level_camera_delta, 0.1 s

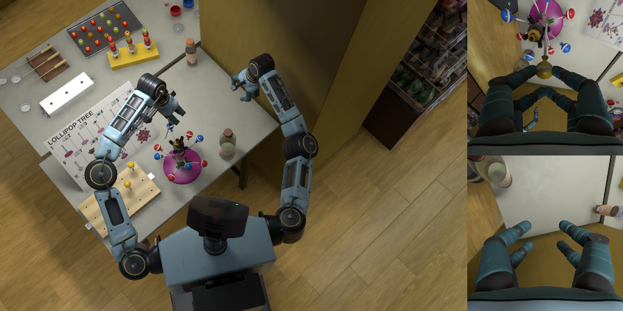R 75 1625 919, -25 96 11, -56 -24 79, 40, tips 18 -28 131, 19 28 131, -19 27 131, -19 -28 131. L -166 1537 767, 22 97 6, -74 13 66, 18, tips 18 16 130, 19 -18 130, -19 -5 126, -19 5 126. Base. Camera 1897, 2 93 37, 100 -3 0

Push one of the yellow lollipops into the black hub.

R501500500500500500501t500499499i500500500m500500500r500500500 L541520530503481504485t500471484i500545467m500530477r500470477 B500500500
